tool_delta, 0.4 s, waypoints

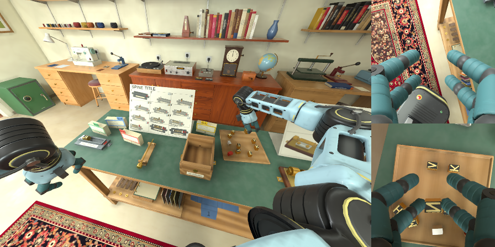R 357 452 500, 47 88 3, 3 2 -100, 32, tips 19 -24 131, 19 24 131, -19 17 131, -19 -18 131. L -372 359 191, -42 88 22, 47 0 88, 32, tips 19 24 131, 19 -24 131, -19 -24 131, -19 24 131. Base. Head -29 40. Camera 579, 0 64 77, 100 0 0

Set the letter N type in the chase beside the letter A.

R413554409493500509501t500500500i500500499m500485495r500515495 L500500500500500500499i500500500m500500500r500500500 B500500500
